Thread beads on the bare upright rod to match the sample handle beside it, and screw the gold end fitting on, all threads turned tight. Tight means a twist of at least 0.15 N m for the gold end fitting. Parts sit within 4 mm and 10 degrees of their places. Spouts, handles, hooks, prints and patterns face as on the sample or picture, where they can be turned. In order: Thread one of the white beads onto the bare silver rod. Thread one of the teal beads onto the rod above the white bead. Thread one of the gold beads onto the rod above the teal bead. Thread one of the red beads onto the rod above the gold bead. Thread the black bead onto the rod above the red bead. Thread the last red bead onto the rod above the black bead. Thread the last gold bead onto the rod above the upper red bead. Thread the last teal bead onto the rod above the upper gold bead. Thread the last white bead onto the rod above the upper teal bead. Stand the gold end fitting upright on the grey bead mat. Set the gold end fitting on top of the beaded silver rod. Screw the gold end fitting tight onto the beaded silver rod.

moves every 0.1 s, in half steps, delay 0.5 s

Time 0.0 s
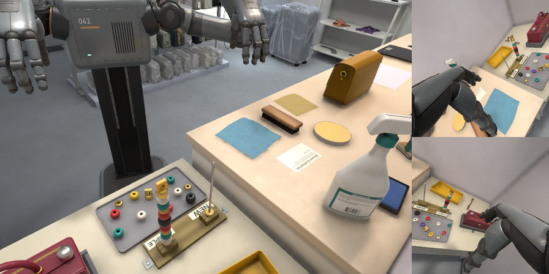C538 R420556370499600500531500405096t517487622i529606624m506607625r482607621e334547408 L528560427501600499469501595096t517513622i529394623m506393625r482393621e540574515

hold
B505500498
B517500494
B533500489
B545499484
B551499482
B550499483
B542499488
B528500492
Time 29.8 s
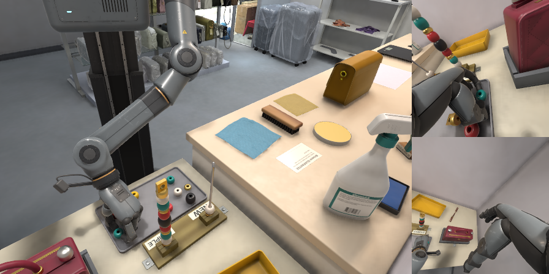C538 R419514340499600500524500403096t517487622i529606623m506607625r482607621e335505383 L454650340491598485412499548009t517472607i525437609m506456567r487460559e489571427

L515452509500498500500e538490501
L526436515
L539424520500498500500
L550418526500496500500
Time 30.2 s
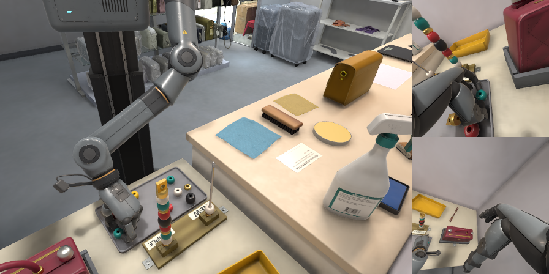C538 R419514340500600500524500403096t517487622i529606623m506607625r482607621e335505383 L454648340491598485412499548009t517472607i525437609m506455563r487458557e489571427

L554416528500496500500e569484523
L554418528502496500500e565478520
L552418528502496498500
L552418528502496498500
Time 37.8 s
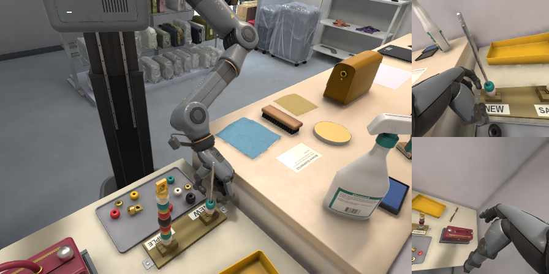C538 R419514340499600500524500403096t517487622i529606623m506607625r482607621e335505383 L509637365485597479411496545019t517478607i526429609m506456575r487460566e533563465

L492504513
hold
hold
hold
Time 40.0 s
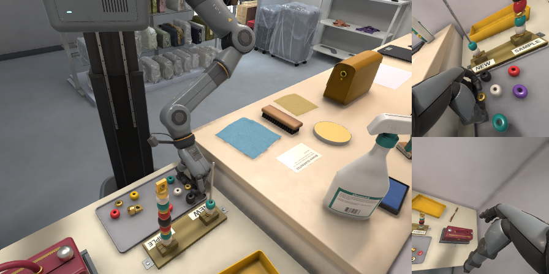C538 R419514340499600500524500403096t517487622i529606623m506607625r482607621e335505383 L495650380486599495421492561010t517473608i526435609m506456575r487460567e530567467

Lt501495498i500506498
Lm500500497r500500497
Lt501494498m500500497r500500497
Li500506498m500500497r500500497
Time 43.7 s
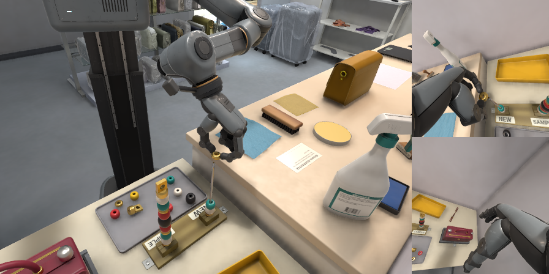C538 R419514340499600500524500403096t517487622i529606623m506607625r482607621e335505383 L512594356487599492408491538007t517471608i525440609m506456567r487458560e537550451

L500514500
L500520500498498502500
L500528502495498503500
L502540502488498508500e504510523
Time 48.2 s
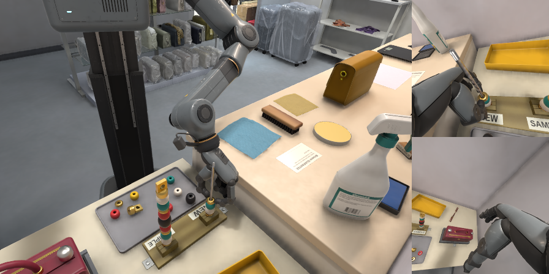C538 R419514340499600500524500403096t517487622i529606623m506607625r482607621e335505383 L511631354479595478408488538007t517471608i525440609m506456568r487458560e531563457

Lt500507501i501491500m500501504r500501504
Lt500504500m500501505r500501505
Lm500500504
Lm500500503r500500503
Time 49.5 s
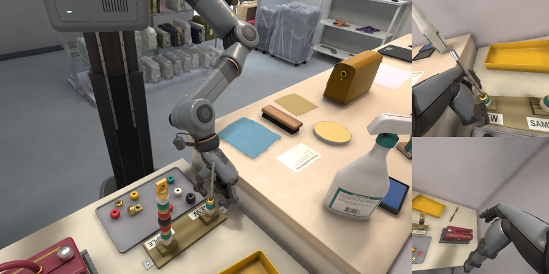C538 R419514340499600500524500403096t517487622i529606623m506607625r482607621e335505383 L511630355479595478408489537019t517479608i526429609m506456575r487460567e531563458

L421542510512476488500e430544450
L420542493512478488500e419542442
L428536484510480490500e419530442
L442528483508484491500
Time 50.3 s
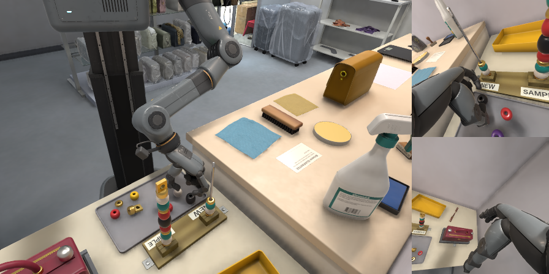C538 R419514340499600500524500403096t517487622i529606623m506607625r482607621e335505383 L490640365497599487401498510019t517479608i526429609m506456575r487460567e512575448

hold
hold
hold
L501506494t500499499
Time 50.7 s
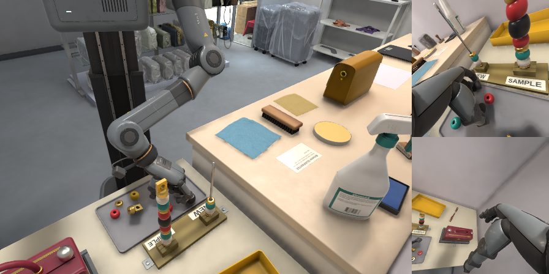C538 R419514340499600500524500403096t517487622i529606623m506607625r482607621e335505383 L482644363502600491400502503019t517479608i526429609m506456575r487460567e504577442

L500512488t501497499i500502499m500500499r500500499
L500516488500500502500t500498500i500502500m500500501r500501500
L499520494m500499500r500501500
L500518498t500496499i500503499m500500498r500500498
L500514500t500500499i500501500m500501500r500499500
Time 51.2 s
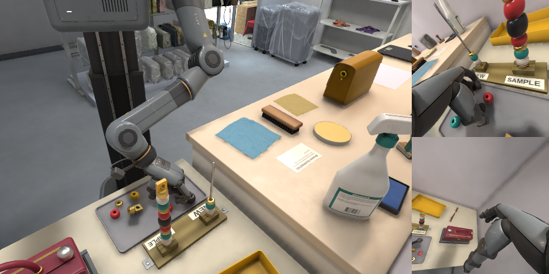C538 R419514340499600500524500403096t517487622i529606623m506607625r482607621e335505383 L483644363501600491400502503019t517479608i526429609m506456575r487460567e503577442

L500508500t500501500i500499501m500500501
hold
Lr500500501
L500500500
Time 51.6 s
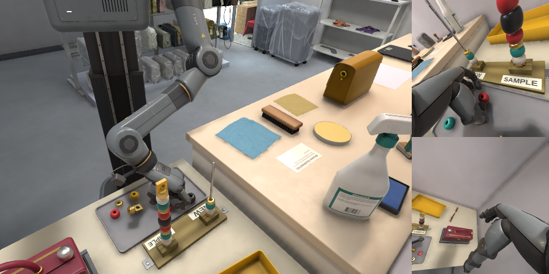C538 R419514340499600500524500403096t517487622i529606623m506607625r482607621e335505383 L482648361501600491400501503016t517477608i526431608m506456575r487460566e501577441

Lt500498501i500503500
Lt500496501i499505500
L498502500500498498500t500496500i499505500
Lt500497500i500505500
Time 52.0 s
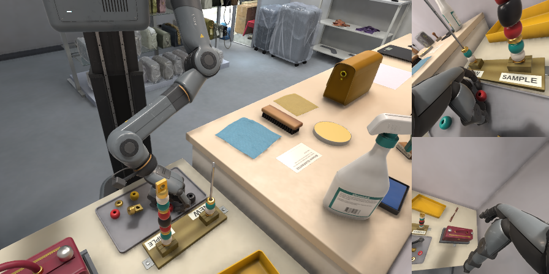C538 R419514340499600500524500403096t517487622i529606623m506607625r482607621e335505383 L483650361501600491400501503016t517477607i526431609m506456575r487459567e501577441

Lt500502499i500501499
Lt501500499i500502499m500500499r500500499
L500500502t501496498i500504497m500500497r500500497
Lt501494498i500505498
Lm500500497r500500497
Lt500495499i499506499m500500497r500500497
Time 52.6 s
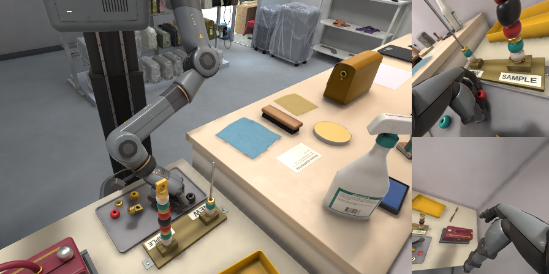C538 R419514340499600500524500403096t517487622i529606623m506607625r482607621e335505383 L482650361502600491400502502011t517473608i525436609m506456575r487459567e500577440

L500498500m500500497r500500497
L500488500t500495499i499507498m500500497r500500497
L502472500500502500500m500500497r500500497
L510448502502504500500e532490504
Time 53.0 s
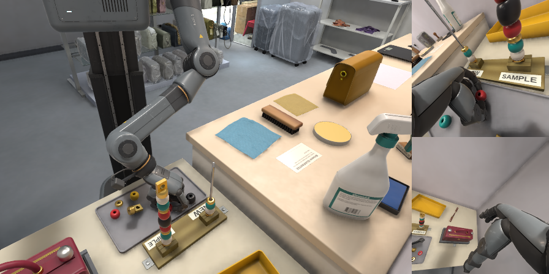C538 R419514340499600500524500403096t517487622i529606623m506607625r482607621e335505383 L482650361502600491400502502010t518473607i525437608m506456572r487459564e500577441

L519428506502508500500t501494498m500500497r500499497e547484509
L529414507500512500500e556480517
L535408511500516500500e559476521
L537404511500518500500m500499498r500499499e559472521
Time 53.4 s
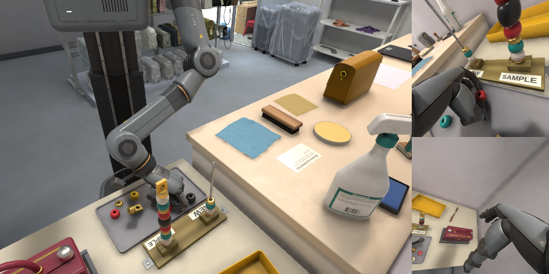C538 R419514340499600500524500403096t517487622i529606623m506607625r482607621e335505383 L482648361501600491400502502009t517473608i525437609m506456568r487459560e501577441

L537404511500516500500e556470519
L537404509500516500500e552468518
L537406507502516500500e548464517
L545410498502518500500e546460513
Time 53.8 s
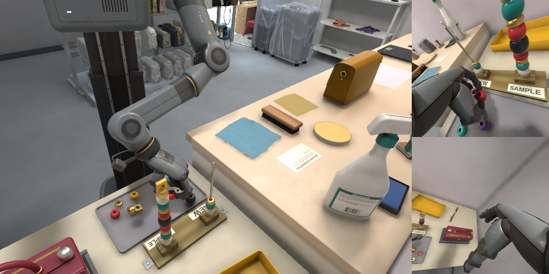C538 R419514340500600500524500403096t517487622i529606623m506607625r482607621e335505383 L487631362501600491400502509009t516472608i525438609m506456565r487458557e513573444

L553420488500518500500e543458510
L560442473500516500500e534460504
L560464460500512500500e525466499
L545484464500508500500
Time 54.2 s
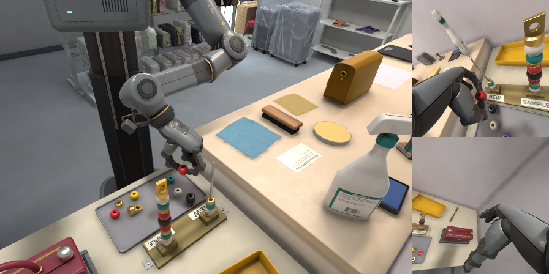C538 R419514340500600500524500403096t517487622i529606623m506607625r482607621e335505383 L495610364499600490403501522010t516472608i525438609m506455563r486458556e525565449

L527496475500506500500
L512500488
hold
hold
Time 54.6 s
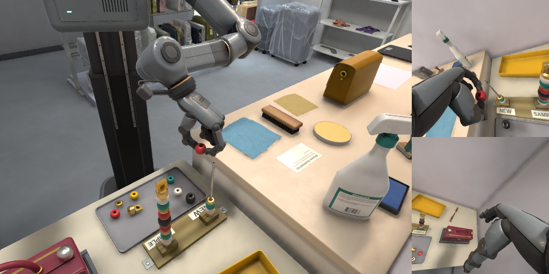C538 R419514340500600500524500403096t517487622i529606623m506607625r482607621e335505383 L508594359498600491406501535010t516472608i525438609m506455563r486458556e533557450

hold
L500500500
hold
hold
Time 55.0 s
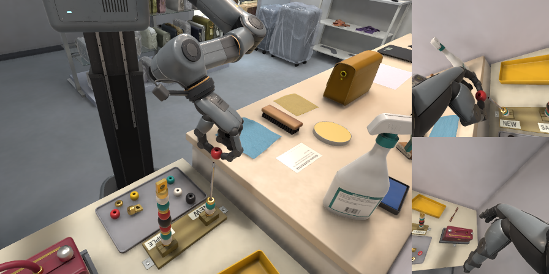C538 R419514340499600500524500403096t517487622i529606623m506607625r482607621e335505383 L512594356498600492407501538010t516472608i525438609m506455563r486458556e534556450

hold
L495504493
L490508486
L492512488
L497516493
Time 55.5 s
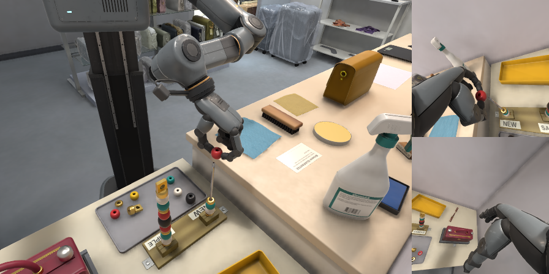C538 R419514340499600500524500403096t517487622i529606623m506607625r482607621e335505383 L512594356498600491407501538010t516472608i525438609m506455563r486458556e534556450

L498516498
L500516502
L500522502
L500528500498500500500
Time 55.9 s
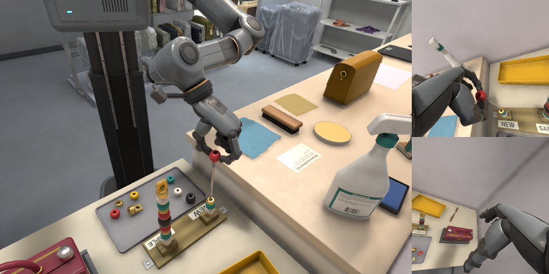C538 R419514340499600500524500403096t517487622i529606623m506607625r482607621e335505383 L511595354498600491407501538010t516472608i525438609m506455563r486458556e532556448

L500530500493500503500
L502532502488500508500t502495498i499507496
L504540503479500514500e510510543
L503552505474502518500e509512550
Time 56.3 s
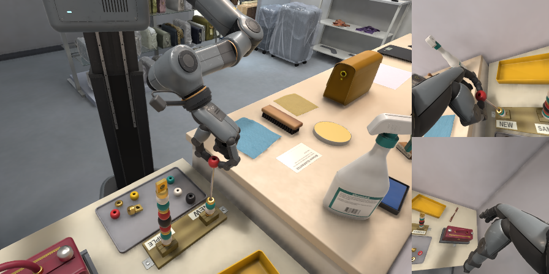C538 R419514340499600500524500403096t517487622i529606623m506607625r482607621e335505383 L511600354498600491407501538010t516472608i525438609m506455563r486458556e531558448

L501564504479502512500e500518541
L500572502488500508500e490522522
L498570500e486520510
L500562500e486518501
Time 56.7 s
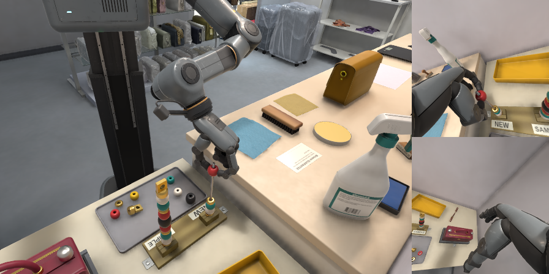C538 R419514340500600500524500403096t517487622i529606623m506607625r482607621e335505383 L511609353490597480408499538010t517473608i525438609m506455563r486458556e532560454

L500544500e488514500
L500524502e492508500
L500510502e498502500
hold
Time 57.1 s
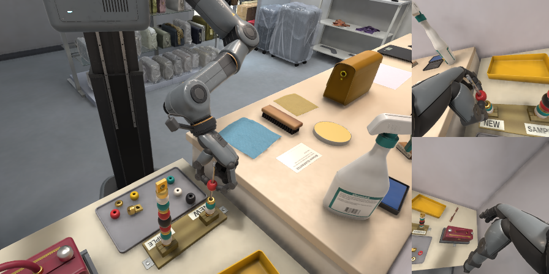C538 R419514340499600500524500403096t517487622i529606623m506607625r482607621e335505383 L511622353485595473408497539010t517473608i525438609m506455563r486458556e530564459

hold
hold
Lt501496499i500505498
Lt500499500i500502500
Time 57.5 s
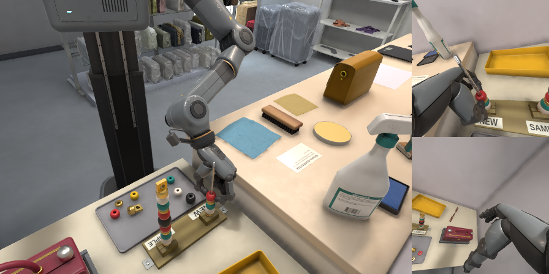C538 R419514340499600500524500403096t517487622i529606623m506607625r482607621e335505383 L511628353485595473408497539010t517473608i525438609m506455563r486458556e529566459

Lt500501500i500499500
Lt500502500
Lt500502500i500499500
Lt500503500i500498500
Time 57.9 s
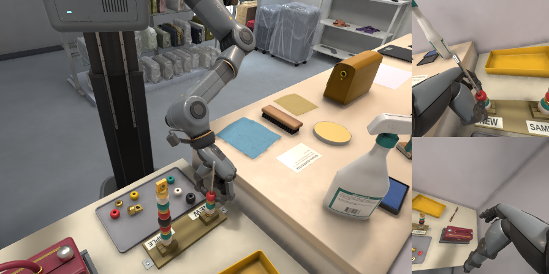C538 R419514340499600500524500403096t517487622i529606623m506607625r482607621e335505383 L511628353485595473408497539010t517473608i525438609m506455563r486458556e529566459

Lt500506500i501493500m500501502r500501502
Lt500507500i501491500m500501505r500501505
Lt500503500m500500506r500501505
Li500497500m500500506r500501506
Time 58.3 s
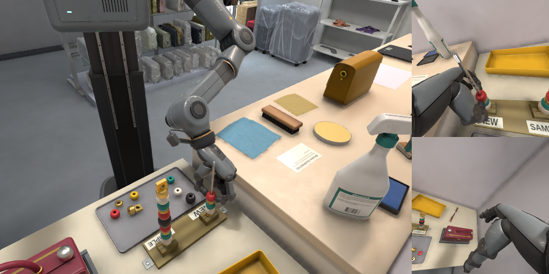C538 R419514340499600500524500403096t517487622i529606623m506607625r482607621e335505383 L511628353485595473408497539013t517475608i526436609m506455563r486458556e529566459

Lm500500506r500501505
Lm500501505r500501504
hold
L500498508500496500500r500500501
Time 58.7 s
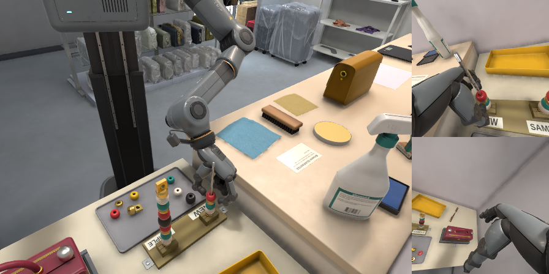C538 R419514340499600500524500403096t517487622i529606623m506607625r482607621e335505383 L511628354485595473408497539023t517481608i526427609m506456568r487459561e529566459

L501496516502490498500
L498496532504482499500
L492500543507474497500
L480518543509468498500
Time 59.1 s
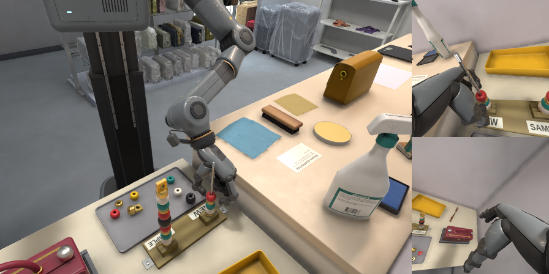C538 R419514340499600500524500403096t517487622i529606623m506607625r482607621e335505383 L511628353485595473408497539022t517481608i526427609m506456574r487460566e529566459

L467534535509464498500
L460542531509464496500
L458542529509464496500e450532476
L463540526509466498500
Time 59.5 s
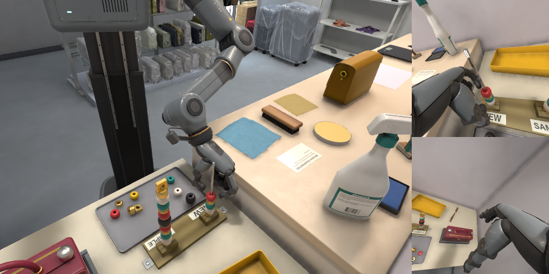C538 R419514340499600500524500403096t517487622i529606623m506607625r482607621e335505383 L511628360490596474404497526022t517480608i526427609m506457575r487460566e528568461

L467534522507470497500
L476524518507480497500
L484516511504488499500
hold
